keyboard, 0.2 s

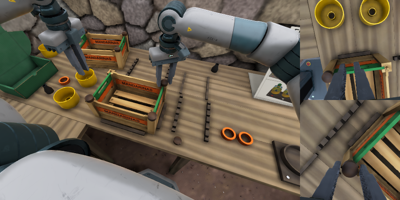R 64 418 408, 0 100 0, -96 0 -29, 42. L -267 344 404, 0 100 0, 31 0 95, 18. Base. Head 24 53. Camera 559, 0 81 59, 100 0 0

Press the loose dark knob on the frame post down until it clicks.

R> a1 r9
